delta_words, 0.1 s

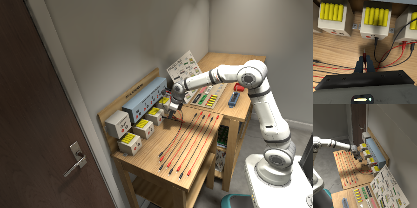R 3 729 953, -33 94 10, 32 1 95, 9. Base. Camera 821, -7 55 83, 99 12 0

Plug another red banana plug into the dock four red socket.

R left 15 down 24 away 10 tipaway 1 cw 8 close 9 B500500500
